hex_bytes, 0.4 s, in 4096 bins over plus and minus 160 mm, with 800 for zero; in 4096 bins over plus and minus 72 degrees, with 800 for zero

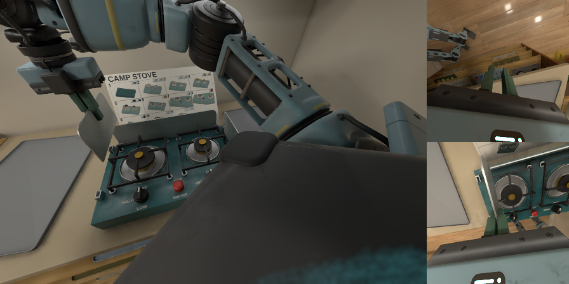R -296 210 296, 1 100 -2, 96 0 28, 3. L -416 250 -182, 0 100 0, -97 0 24, 18. Base. Head -54 46. Camera 472, 0 72 69, 100 0 0

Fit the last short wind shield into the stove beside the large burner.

72558CA7C800800800FFF800800800800800800D6E800800800800800
